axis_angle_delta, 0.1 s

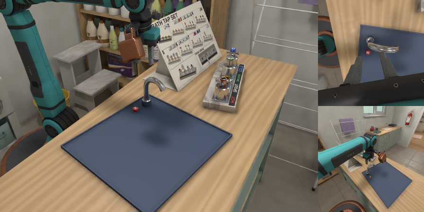R 494 -162 205, 3 8 -100, 94 -34 0, 37. Base. Camera 567 -1078 652, -2 82 -58, 100 2 -1

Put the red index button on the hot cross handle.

position: -4.0 -3.1 -5.3; rotation: -0.04 0.24 -0.97 2.3
base: 0.0 0.0 0.0
